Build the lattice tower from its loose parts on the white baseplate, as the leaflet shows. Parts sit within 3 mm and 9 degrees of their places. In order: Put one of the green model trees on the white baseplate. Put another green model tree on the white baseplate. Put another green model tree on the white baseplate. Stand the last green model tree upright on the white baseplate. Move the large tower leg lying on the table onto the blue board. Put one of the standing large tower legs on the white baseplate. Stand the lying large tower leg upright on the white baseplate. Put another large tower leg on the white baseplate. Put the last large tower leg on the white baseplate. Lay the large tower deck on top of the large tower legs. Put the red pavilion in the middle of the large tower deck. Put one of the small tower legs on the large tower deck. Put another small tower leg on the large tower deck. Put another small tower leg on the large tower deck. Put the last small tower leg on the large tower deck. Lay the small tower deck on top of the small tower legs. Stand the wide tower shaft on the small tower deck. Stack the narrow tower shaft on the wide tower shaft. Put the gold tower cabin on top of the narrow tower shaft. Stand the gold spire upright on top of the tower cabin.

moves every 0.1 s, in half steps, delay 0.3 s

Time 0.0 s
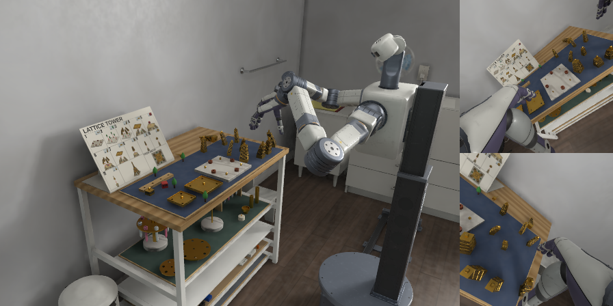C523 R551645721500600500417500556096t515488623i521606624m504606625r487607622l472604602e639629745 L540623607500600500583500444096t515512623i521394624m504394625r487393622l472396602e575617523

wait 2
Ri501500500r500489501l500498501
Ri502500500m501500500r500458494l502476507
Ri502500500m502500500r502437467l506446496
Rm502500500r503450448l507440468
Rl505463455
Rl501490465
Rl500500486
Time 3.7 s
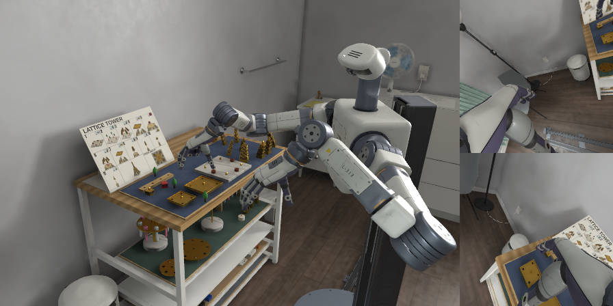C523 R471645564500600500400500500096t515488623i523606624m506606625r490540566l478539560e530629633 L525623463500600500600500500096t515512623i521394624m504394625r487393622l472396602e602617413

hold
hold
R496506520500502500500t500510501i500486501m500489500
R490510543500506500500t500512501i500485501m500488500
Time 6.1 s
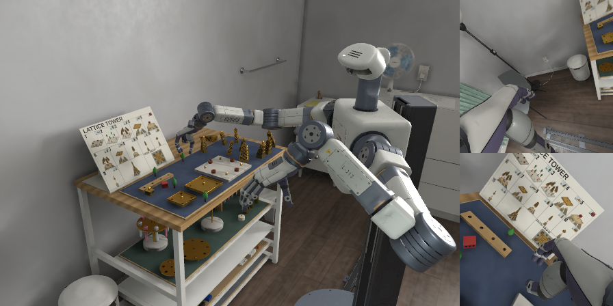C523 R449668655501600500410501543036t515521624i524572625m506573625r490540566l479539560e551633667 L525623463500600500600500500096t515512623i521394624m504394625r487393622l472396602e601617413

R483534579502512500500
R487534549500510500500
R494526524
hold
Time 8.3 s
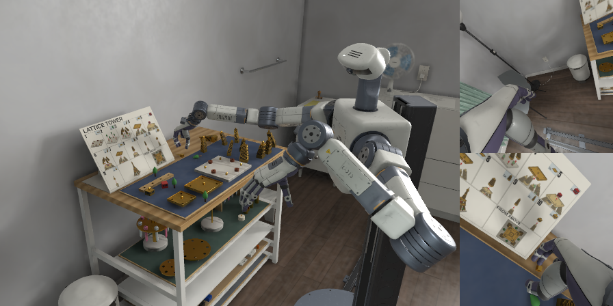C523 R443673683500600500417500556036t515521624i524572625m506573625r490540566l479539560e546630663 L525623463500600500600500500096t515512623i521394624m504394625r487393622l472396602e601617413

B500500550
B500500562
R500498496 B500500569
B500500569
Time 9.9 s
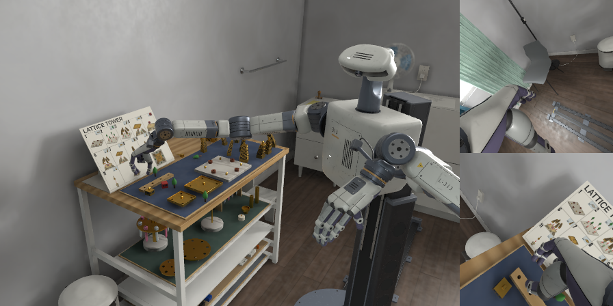C523 R409673609500600500403500523036t515521624i524572625m506573625r490540566l479539560e512630627 L564623433500600500593500536096t515512623i521394624m504394625r487393622l472396602e653617413

R502500516500504500500
R507500535500510500500
R513502557500518500500
R515504572500522500500
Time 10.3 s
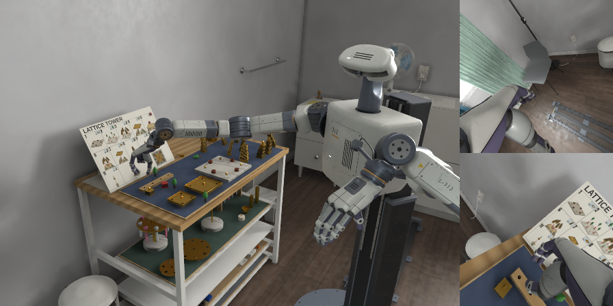C523 R409673609500600500403500523036t515521624i524572625m506573625r490540566l479539560e512630627 L564623433500600500593500536096t515512623i521394624m504394625r487393622l472396602e653617413

R518506586500526500500
R519504594500528500500
R519504594500530500500
R516508582500526500500
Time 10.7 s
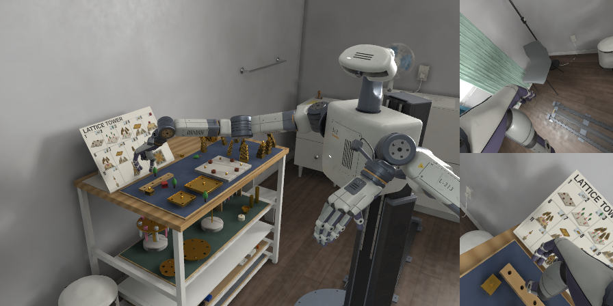C523 R411674618500600500405500532036t515521624i524572625m506573625r490540566l479539560e514631632 L564623433500600500593500536096t515512623i521394624m504394625r487393622l472396602e653617413

R512518563500522498500
R508524541500516500500
R504520520500510500500
hold
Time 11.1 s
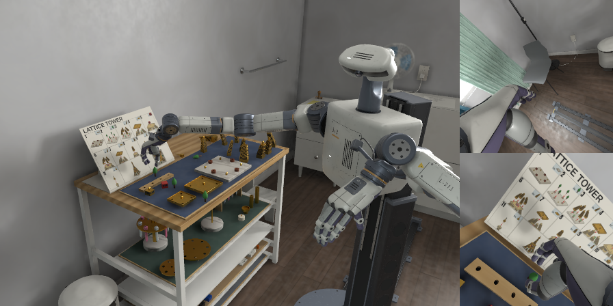C523 R414675636500600500413500550036t515521624i524572625m506573625r490540566l479539560e518631639 L564623433500600500593500536096t515512623i521394624m504394625r487393622l472396602e653617413

R500500500
R500500498
hold
R500508500
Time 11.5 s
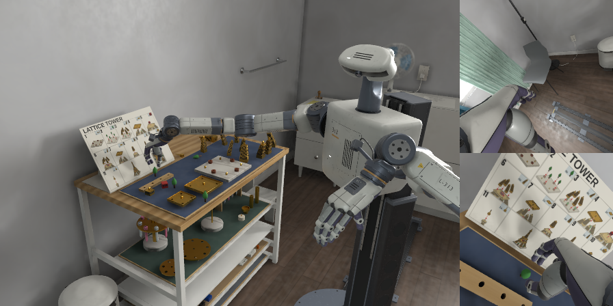C523 R415678642500600500417500556036t515521624i524572625m506573625r490540566l479539560e519632640 L564623433500600500593500536096t515512623i521394624m504394625r487393622l472396602e653617413

R500522500
R502536500
R500540500
R500536502t500505500i500495500m500495500
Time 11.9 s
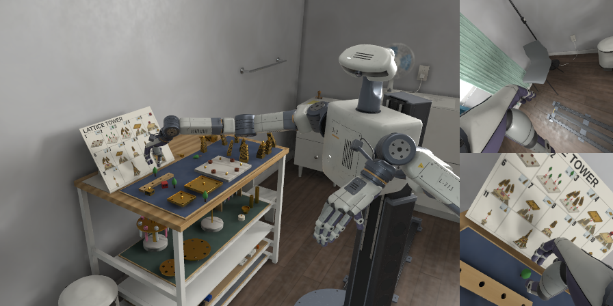C523 R415678641500600500417500556036t515521624i524572625m506573625r490540566l479539560e519632640 L564623433500600500593500536096t515512623i521394624m504394625r487393622l472396602e653617413

R500526500
R502516500t500501500i500499500m500499500
Rt500506499i500498499m500498499r500500499l500500499
R500502500t500499500i500499500m501500500r499500500l501500500
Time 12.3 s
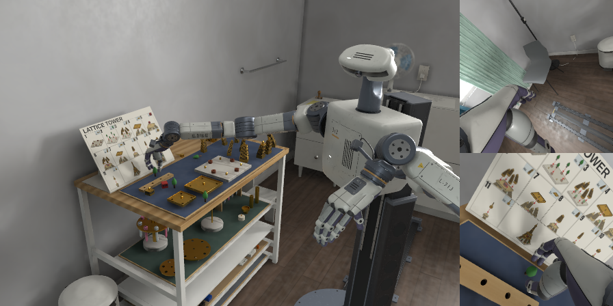C523 R415685641500600500417500556034t515522624i524571625m506572625r490540566l479539560e519635639 L564623433500600500593500536096t515512623i521394624m504394625r487393622l472396602e653617413

Rt500505499i500497500m500497499r500500499l500500499
Rt500503500m500496500r500500501l500500501
Ri500496500
Rt500502501i500496500m500497501
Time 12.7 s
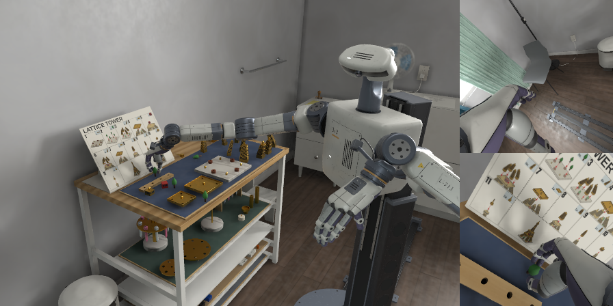C523 R416687641500600500417500556026t515527624i524568625m506568625r490540566l479539559e519635639 L564623433500600500593500536096t515512623i521394624m504394625r487393622l472396602e653617413

Rt500502500i500496500m500496500
Rt500503500i500496500m500496500
Rt500502500i500495500m500495500
Ri500499500m500499500r500500499l500500499
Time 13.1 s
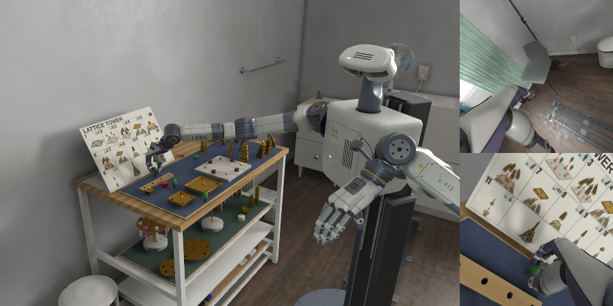C523 R416687641500600500417500556019t515530624i524564625m506564625r490540567l479539560e519635638 L564623433500600500593500536096t515512623i521394624m504394625r487393622l472396602e653617413

Rt501509497i499498498m500497498r500500498l500500498
Rt501516495i499495498m500495497r500500497l501500497
Rt501517494i499493497m500493496r500500497
R500492500i499492498m499492497r500500497l501501497
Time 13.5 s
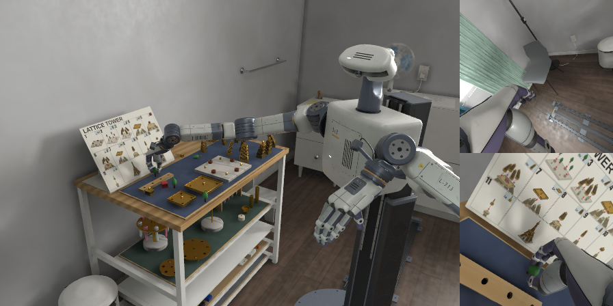C523 R416687641500600500417500556016t515530625i524560626m506561626r490540566l479539560e519635638 L564623433500600500593500536096t515512623i521394624m504394625r487393622l472396602e653617413

R500476500r500500497
R516464501500502500500r500500497l500500498
R544464502500508498500r500500497l500500498e529490553
R576470507500514498500e549490579
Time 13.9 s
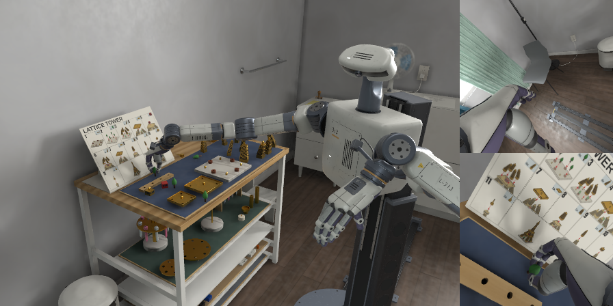C523 R416687641500600500417500556013t515533624i524561625m506561625r490540563l479539557e519635639 L564623433500600500593500536096t515512623i521394624m504394625r487393622l472396602e653617413

R600474507500518500500i498491497r500501497l500501498
R614480509500520500500
R618482507500522498500
R618482507498522498500r500501499l500501498
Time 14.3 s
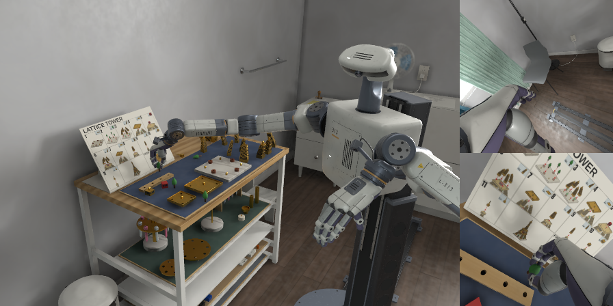C523 R421681641500600500419500559013t515533624i524561625m506561625r490540560l479540554e524634647 L564623432500600500593500536096t515512623i521394624m504394625r487393622l472396602e653617413

R618482505498522498500
R618482507498522498500
R618482507500522498500t501514496r499501499
R614482509500520498500
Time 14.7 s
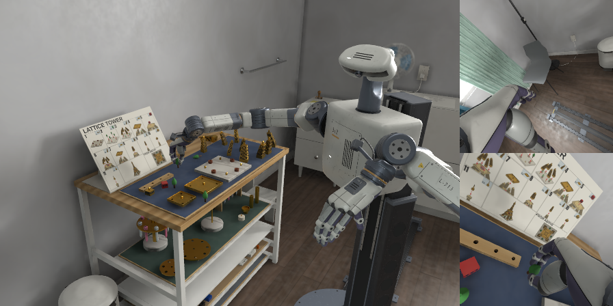C523 R445677643499600501429499571013t515533624i524561625m505561625r490541557l478541552e538629664 L564623433500600500593500536096t515512623i521394624m504394625r487393622l472396602e653617413

R612482507498520498500
R596492505498518498500
R572510505498514498500
R542518504498510498500
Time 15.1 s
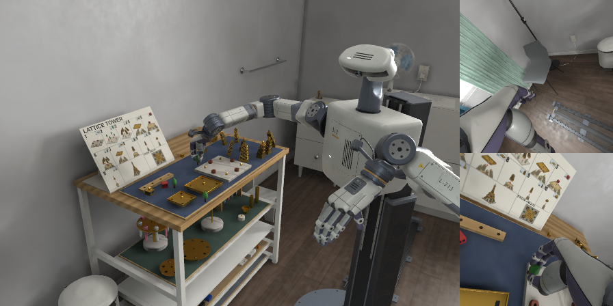C523 R468673645499600501440499580013t515533624i524561625m505561625r490542556l478542551e550617674 L564623433500600500593500536096t515512623i521394624m504394625r487393622l472396602e653617413

R518514502
R504504500500502498500
hold
hold
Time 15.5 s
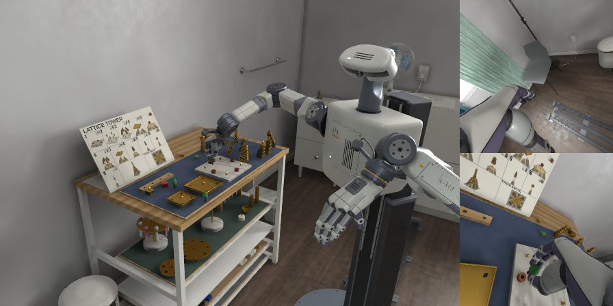C523 R482674646499600500448500585013t515533624i524561625m505561625r490542556l478542551e557607678 L564623432500600500593500536096t515512623i521394624m504394625r487393622l472396602e653617413

R500510500500500502500
R500522498
R502532498498500504500
R502530498498500504500
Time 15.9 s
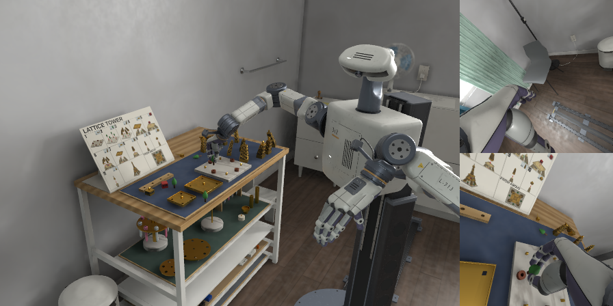C523 R483674646500600500449500586013t515533624i524561625m505561625r490542556l478542551e557607678 L564623433500600500593500536096t515512623i521394624m504394625r487393622l472396602e653617413

R502524500500500504500
R500518500
R500516500
R500516500
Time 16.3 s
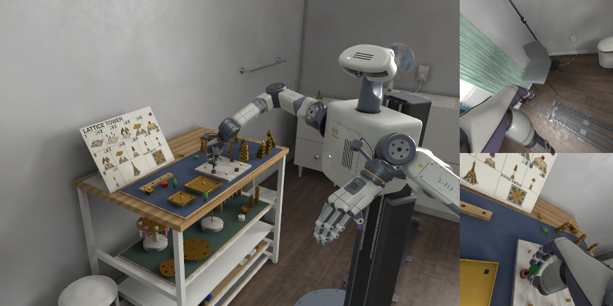C523 R483679645498600499449500586013t515533624i524561625m505561625r490542556l478542551e556607678 L564623433500600500593500536096t515512623i521394624m504394625r487393622l472396602e653617413

R500516500
R500514500
R500510500
R500504500
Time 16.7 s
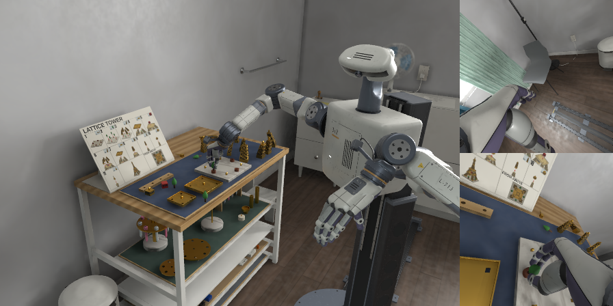C523 R483683645497600499449499586013t515533624i524561625m505561625r490542556l478542551e556609678 L564623433500600500593500536096t515512623i521394624m504394625r487393622l472396602e653617413

hold
hold
R500502500t501511497i499494498m500495498r500501500
R500500500t500504499i500498499m500498499
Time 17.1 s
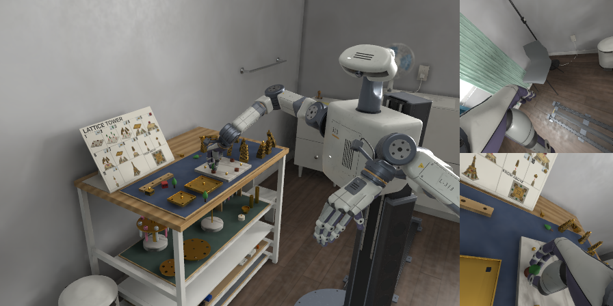C523 R483684645497600500449499586013t515533624i524561625m505560625r490542556l478542551e555610678 L564623432500600500593500536096t515512623i521394624m504394625r487393622l472396602e653617413

Rt500499500i500501500m500501500r500499500
Rt500497500i500503500m500503500r500499500
Rt500495500i500505500m500505500
R500496500t500491500i500509500m500510500r500500503l500499504
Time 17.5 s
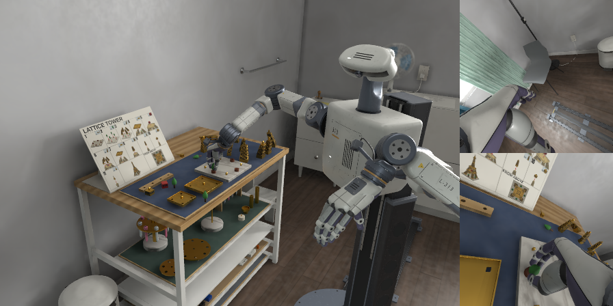C523 R483684645497600500449499586013t515532624i524561625m505560625r490543556l478542551e555610678 L564623432500600500593500536096t515512623i521394624m504394625r487393622l472396602e653617413

R502480500t500493500i500507500m500507500r500499504l500499503
R498458498t500496500m501504500r500499507l501498506
R481448486500504498500l500500503
R458450472503506494500t500499500i500502500m501502500r500500504l500500503
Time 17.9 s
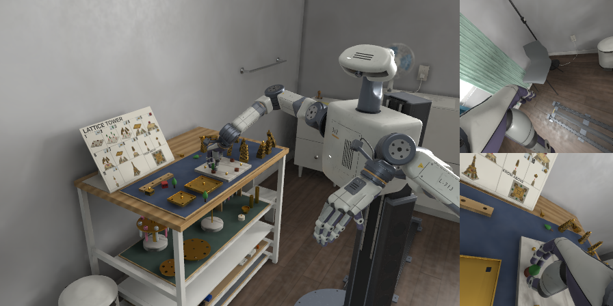C523 R483684645497600499449499586025t515526624i524567625m505567625r490542557l478541552e555610678 L564623433500600500593500536096t515512623i521394624m504394625r487393622l472396602e653617413

R430472453505510488500r500500502l500500502e426604453
R411492439507514485500r500500502e395620418
R400504428508516483500
R396506426508516483500l501500501
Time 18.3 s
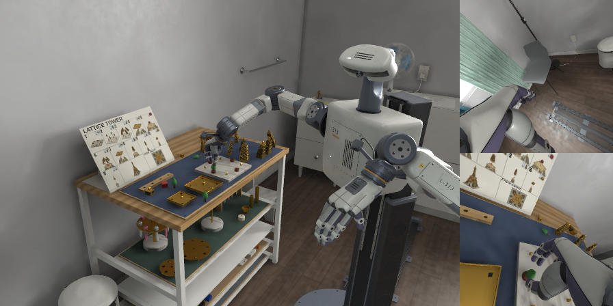C523 R480675643498600500450499587034t515522624i524571625m506571625r490541564l478540557e553612677 L565623433500600500593500536096t515512623i521394624m504394625r487393622l472396602e653617413

R398506426507516485500
R400506428507516485500
R404506431507516487500l500499501
R411506437507514487500
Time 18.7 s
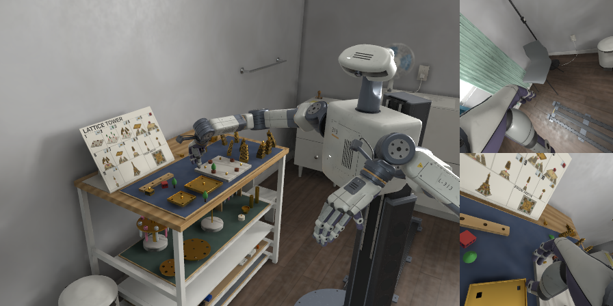C523 R462674631510599504459501591036t515522624i524573625m507572625r490541566l478540559e533633658 L564623433500600500593500536096t515512623i521394624m504394625r487393622l472396602e653617413

R432516451505512490500
R455524468505508492500
R479522488
R492512497502502500500
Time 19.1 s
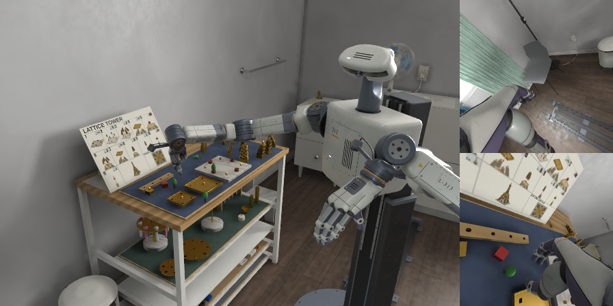C523 R444675617521598506469501595036t515522624i524573625m507573625r490541566l479539560e515635630 L564623433500600500593500536096t515512623i521394624m504394625r487393622l472396602e653617413

hold
hold
hold
R504514500
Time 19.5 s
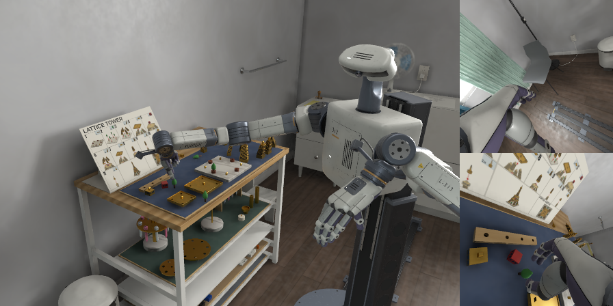C523 R438679613525597507473500596036t515522624i524573625m507573625r490541566l478539560e510633617 L564623432500600500593500536096t515512623i521394624m504394625r487393622l472396602e653617413

R508528503
R512538505
R510536505t500504500i500496500m500496500
R508530503e505508509
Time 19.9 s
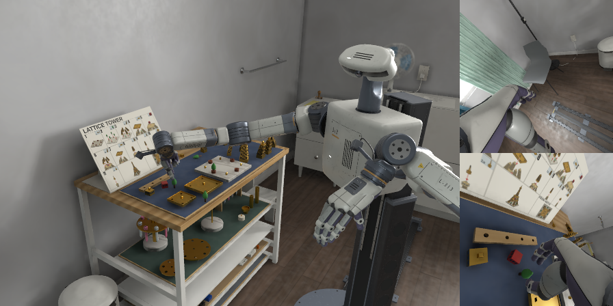C523 R439679613525597507473500596036t515522624i524573625m507573625r490541566l478539560e511633618 L564623432500600500593500536096t515512623i521394624m504394625r487393622l472396602e653617413

R506522501i500496500m500496500
Rt500502500i500499500m500499500l500500499
Rt501508498i499497499m499497499r500500498l501501498
Rt500502500i500499500m500499500r500499500l501500500
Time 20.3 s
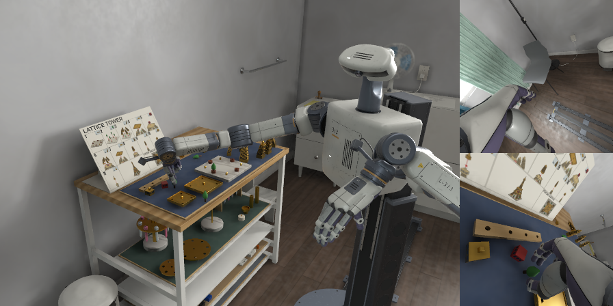C523 R441686614525597507473500596030t515525624i524570625m507570625r490541566l478539560e512637619 L564623433500600500593500536096t515512623i521394624m504394625r487393622l472396602e653617413

Rt501506499i500497500m500497499r500500498l500500499
Rt500500501m500497501r500500501l500500501
Rt500501501i500497501m500497501
Rt499501501i500497501m500497501
